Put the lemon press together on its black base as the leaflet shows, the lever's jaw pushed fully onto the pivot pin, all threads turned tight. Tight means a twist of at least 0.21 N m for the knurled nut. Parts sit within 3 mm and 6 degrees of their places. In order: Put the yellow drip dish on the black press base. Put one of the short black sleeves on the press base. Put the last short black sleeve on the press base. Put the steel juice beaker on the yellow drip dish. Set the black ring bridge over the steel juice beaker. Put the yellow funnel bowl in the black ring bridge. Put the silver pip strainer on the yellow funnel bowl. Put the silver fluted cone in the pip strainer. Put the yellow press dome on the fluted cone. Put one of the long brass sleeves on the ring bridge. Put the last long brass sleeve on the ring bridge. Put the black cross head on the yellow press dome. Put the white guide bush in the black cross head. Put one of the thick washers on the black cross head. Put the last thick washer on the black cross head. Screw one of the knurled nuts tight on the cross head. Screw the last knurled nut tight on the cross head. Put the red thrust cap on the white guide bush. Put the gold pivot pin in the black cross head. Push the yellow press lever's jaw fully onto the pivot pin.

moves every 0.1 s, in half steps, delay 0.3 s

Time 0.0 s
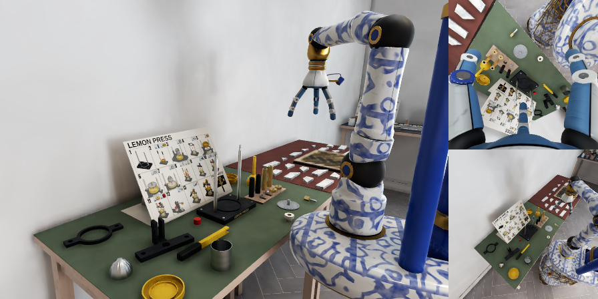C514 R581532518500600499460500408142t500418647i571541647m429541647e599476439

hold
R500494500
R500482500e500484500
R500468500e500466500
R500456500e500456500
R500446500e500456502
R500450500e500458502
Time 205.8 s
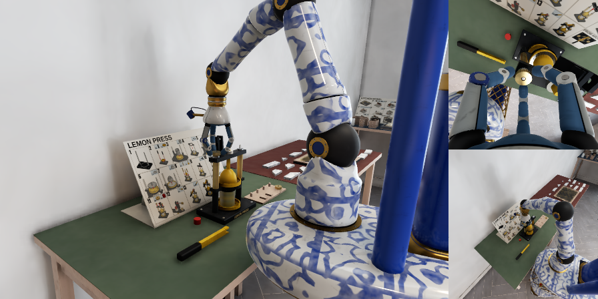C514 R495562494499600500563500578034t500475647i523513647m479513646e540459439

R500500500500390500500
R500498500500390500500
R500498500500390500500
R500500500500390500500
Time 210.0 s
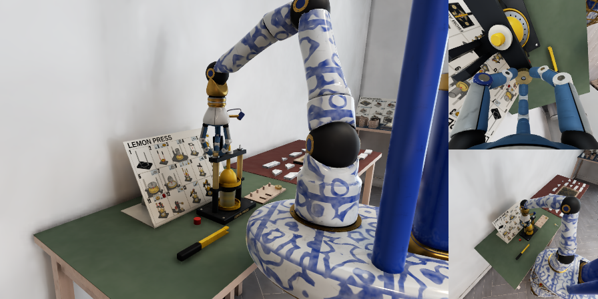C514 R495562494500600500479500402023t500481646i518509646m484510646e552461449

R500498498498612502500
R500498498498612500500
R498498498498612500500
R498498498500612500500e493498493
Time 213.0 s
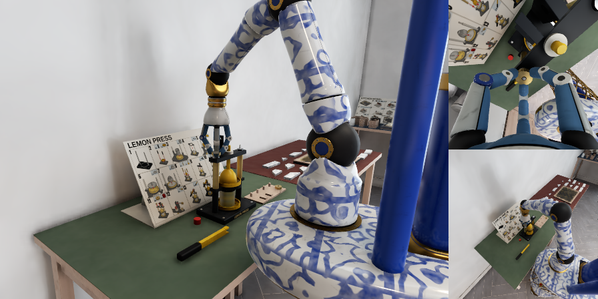C514 R495563494500600500589500455023t500482646i518510646m483510646e537459437

R500496500500496500500t500499500i500499500m501500500
R500496500500482500500i501500500m499500500
R500498500500466500500t500499500i501501500m499501500
R500498500500442500500t500498499i501501499m499501499
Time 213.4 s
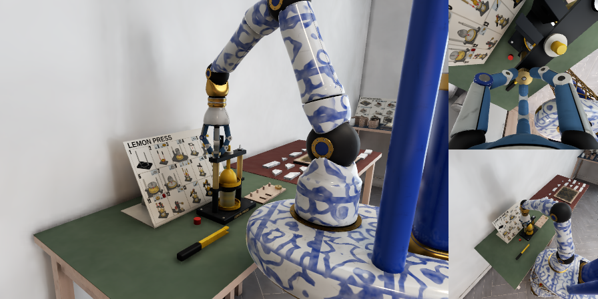C514 R495563494500600500589500455024t500481646i518511646m483511646e537459437

R500500500502418500500t500497499i502501499m498501499
R500500500502398500500t500497500i502500500m498501500
R500500500500388500500
R500500500500384500500t500498501
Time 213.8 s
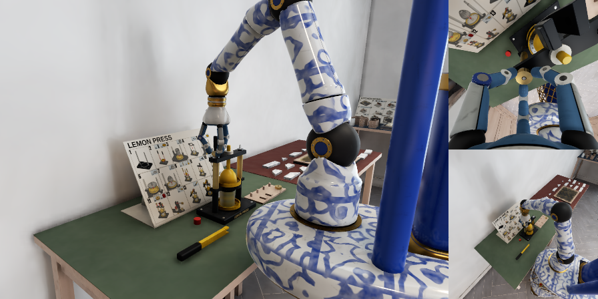C514 R495562494500600500599500488028t500479646i520513646m481512646e538459437

R500500500500384500500m499500500
R500500500502384500500
R500500500502384500500t500499500
R500498500500384500500e516502513
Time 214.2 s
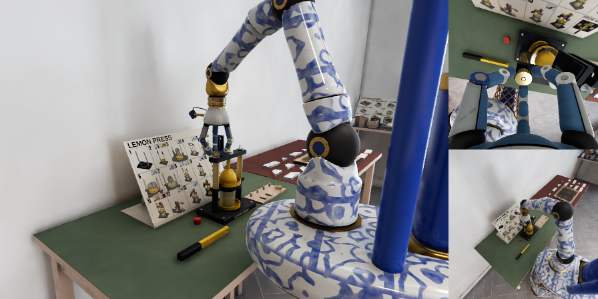C514 R495562494500600500575500566032t500476646i522512647m479512646e540459439

R500498500500384498500
R502500500502384498500
R500500500500384500500
R500500500500384500500
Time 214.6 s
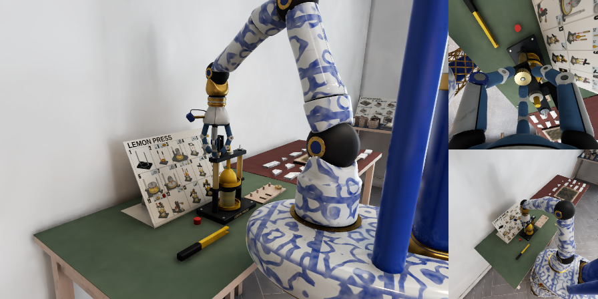C514 R495562494500600500498500600034t500475646i522512647m478512646e542459441

R500500500500384500500
R500500498500382500500
R500500500500384500500
R500500500502384498500e516504517
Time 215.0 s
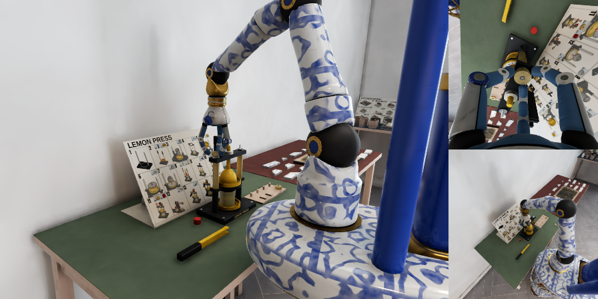C514 R495562494499600500422500562034t500475646i522512647m478512646e545459442

R500500500502384498500
R500500500500384500500
R500500500500384500500
R500500500500384500500
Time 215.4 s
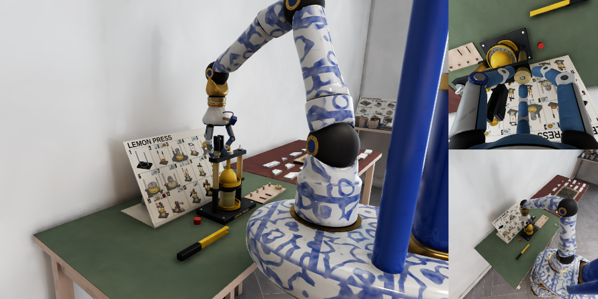C514 R495562494500600500402500479034t500475646i522512647m478512646e547459445

R500500500500388500500
R500500500500404500500
R500500500502428500500
R500500500502462500500
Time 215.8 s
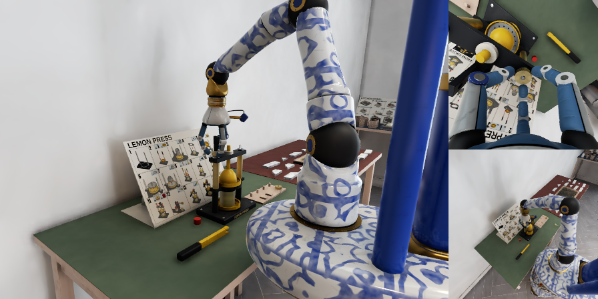C514 R495562494500600500453499412034t500475646i522512647m478512646e550460448

R500500498500488500500
hold
hold
hold
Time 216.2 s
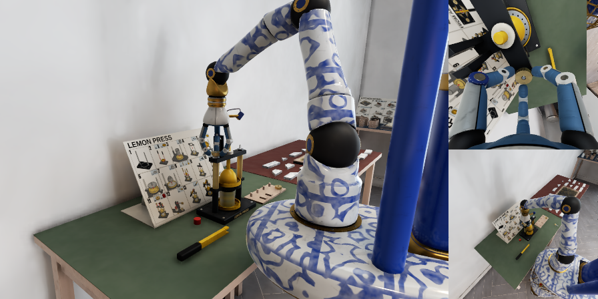C514 R495562494499600500495500400034t500475646i522512647m478512646e553461450

hold
Rt500505500i496498500m504498500
hold
R500498500500502500500t500505500i496497500m504498500
R500498500500504500500t500499500i499500500m504498500
R500500500500512500500
R500500500500524500500t500501499i498499499m500499500
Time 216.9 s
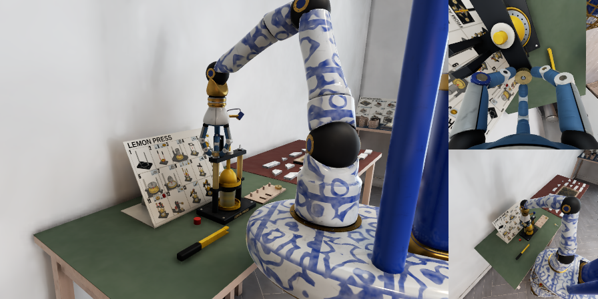C514 R495562494499600500495500400028t500478647i520511647m481511646e553461450

R500500500500548500500t500510497i489493495m509495496
R500500500500572500500t500514494i483490491m515491491
R500500500500594500500t500511496i485492493m513491493
R500498500498610500500t500512494i483491491m514489491
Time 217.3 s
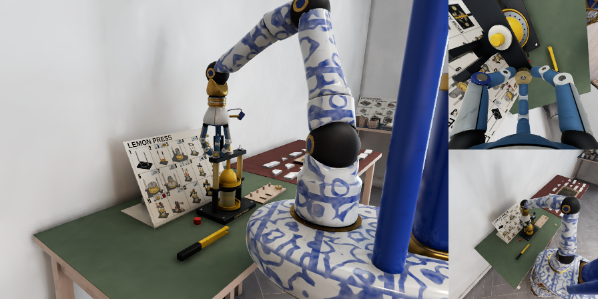C514 R495562494500600500485500401027t500477647i520511647m483510647e552461449

R500498500498616502500t500515494i480490490m516488490
R500498500500618500500t500517492i478489488m519487488
R500498500500618500500t500519491i476487486m521485486
R498498500500618500500t500521489i474485483m524484483e493498493
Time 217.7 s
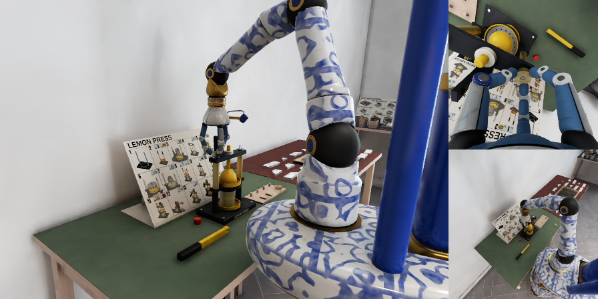C514 R495562494500600500427500432023t500480646i518510646m485510646e549460447

R500498500500616500500
R500498500500618502500i475486484
R498498500500618502500m523484484
R498498500498616502500
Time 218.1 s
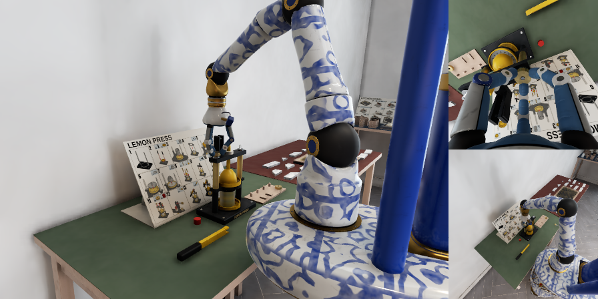C514 R495562494500600500401500514022t500480646i516510646m485510646e546459444

R498498500498618502500
R498498498500616500500
R498498498500606500500
R498498498500596500500
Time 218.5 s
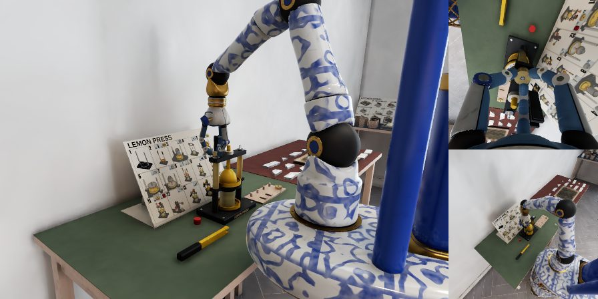C514 R495563494500600500448500585021t500480646i516510646m485510646e544459442

R498498500500582500500
R496498499500568500500m522482484
R496496499500556502500
R496498499500546502500
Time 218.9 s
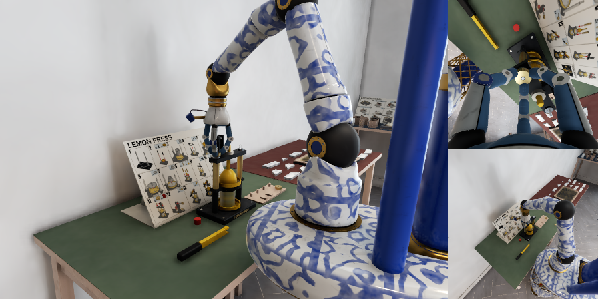C514 R496563494500600500525500597021t500481646i517510646m485511646e541459440

R496498499500536500500i473489484m520479484
R496496499500526500500
R496498499500514500500i472491484m519476484
hold
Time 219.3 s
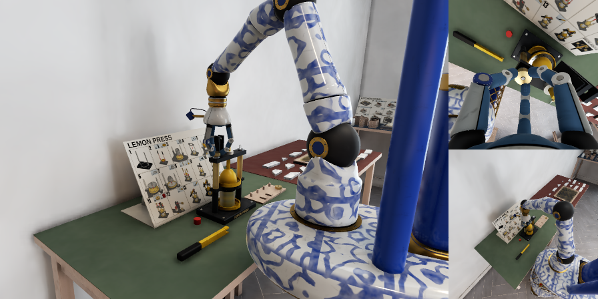C514 R496563494500600500564501577022t500481646i518507646m487513646e540459439

Ri472492483m518475483
hold
R496496499500502500500m517474484
R496496499500510500500i472493484
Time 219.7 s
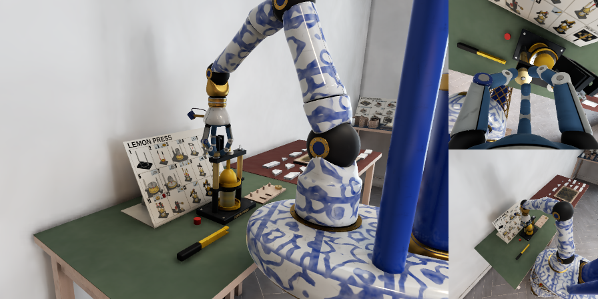C514 R496563494500600500573500568022t500481646i518507646m487513646e540459439

R496498499500522500500
R496498499500536502500
R496498499500546502500i472494484m516473483
R496498499500540500500
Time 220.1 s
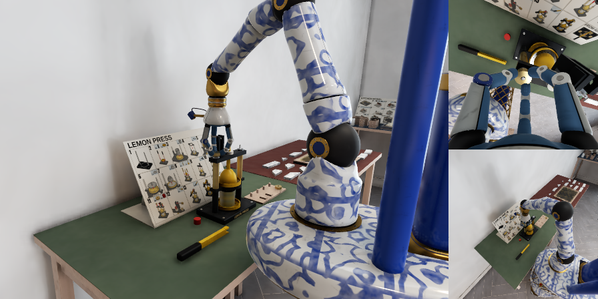C514 R496563494500600499576500565022t500481646i518508646m487513646e540459439

R496498499500530500500
R496498499500518500500i471496484m515471483
hold
Ri471497485m514469483
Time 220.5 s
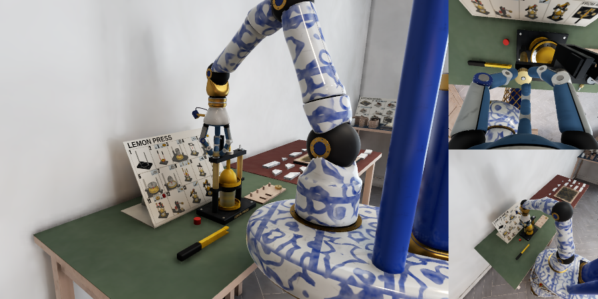C514 R496563494500600499591500541022t500481646i518508646m487514646e539459438

hold
Rt500516492i479494489m513476487
R498496502t500506498i492499497m505493497
R498492502t500499500i501500500m499500500
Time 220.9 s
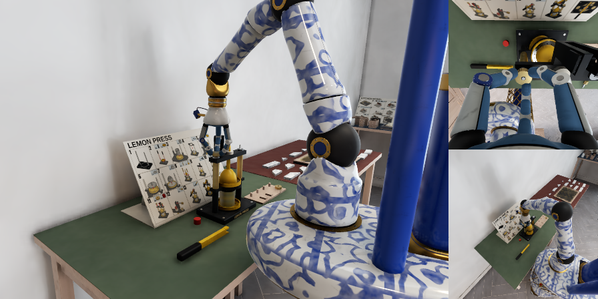C514 R496563494500600499593500537022t500481646i517508646m487514646e539459438

R498482502t500499500m498500500
R498474500t500498500i501501500m498499500
R500480498t500497500i502501500m498500500
Rt500496500i503503500m495500500
Rm494498500
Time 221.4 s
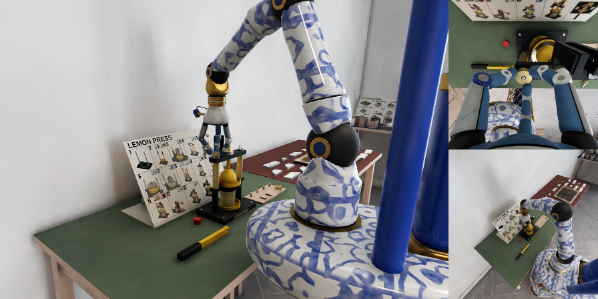C514 R495561494500600499593501537025t500480646i519509646m486516646e539458437

Ri502503500
Rm497498500
Rt500499500
hold
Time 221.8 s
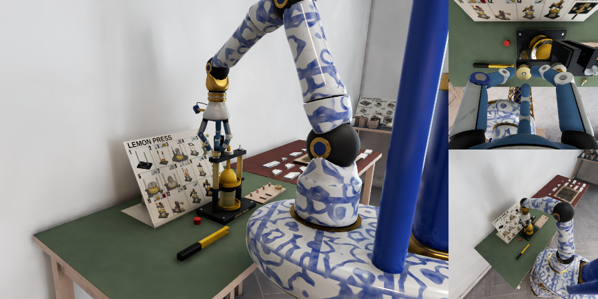C514 R495558494500600499593501536031t500476646i521511646m482515646e540458437

R500502500
hold
hold
hold
R502478502t500495500i504503500m495502500
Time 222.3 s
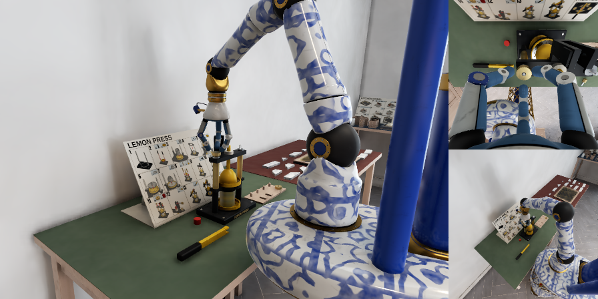C514 R495559494500600499593501536034t500475646i522513646m479513646e540458437

R505456505502494500500
R521442519502478500500
R539442536500460500500
R560470558500438500500
R574502572500422498500
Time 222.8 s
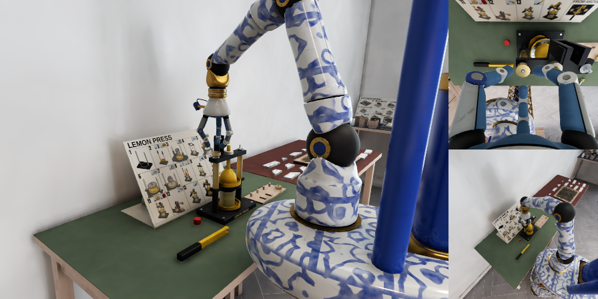C514 R496554494500600500593500538041t500471646i525514646m476514646e541457435

R581518579500416498500e517514549
R581524579500414498500
R583524579502412500500
R581524579502412500500
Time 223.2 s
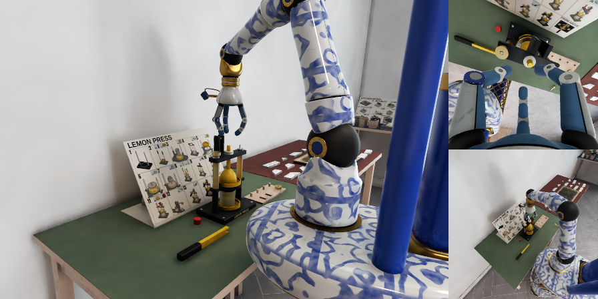C514 R508547506499600500568501573044t500470646i526515646m474515646e545457438

R581524579502414498500
R581524579502414498500
R581522579502414500500
R581522577502414500500
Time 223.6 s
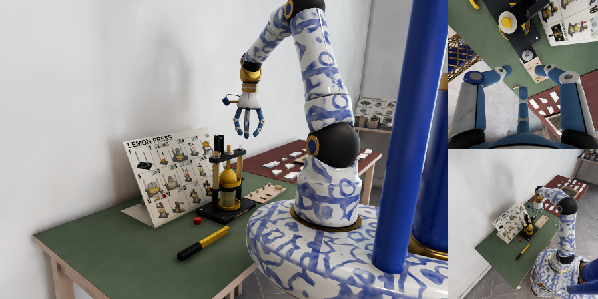C514 R526553523499600499510501600044t500470646i526515646m474515646e549462450

R581524577502412498500
R579528577502414498500
R572546572502422500500
R563566562502430500500
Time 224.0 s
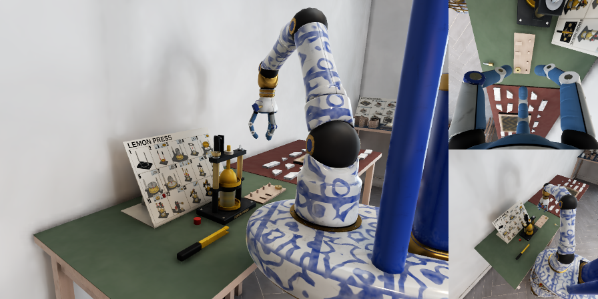C514 R544558540499600499448500585044t500470646i526515646m474515646e557470464

R544592543504452499500e536558546
R523610524504474499500
R507618509
R497620504
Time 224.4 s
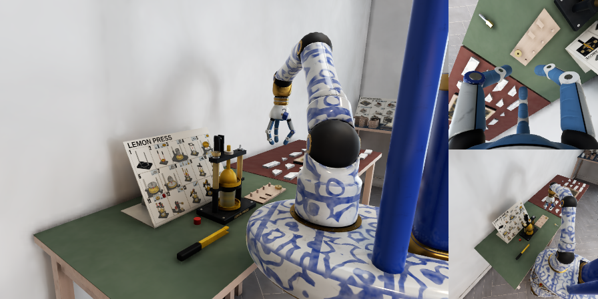C514 R560568555499600499409500541044t500470646i526515646m474515646e566483478

R494612501
R496598499
R498574498
R498548500500498500500
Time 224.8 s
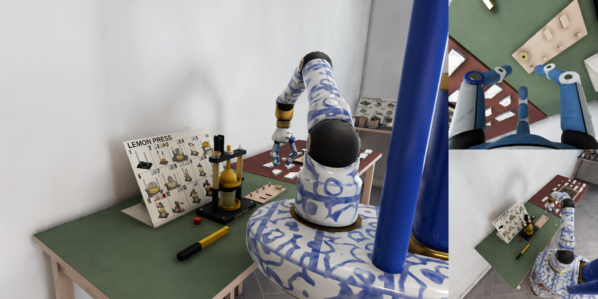C514 R563593559499600500405500531044t500470646i526515646m474515646e569495486

R498524500
hold
hold
hold
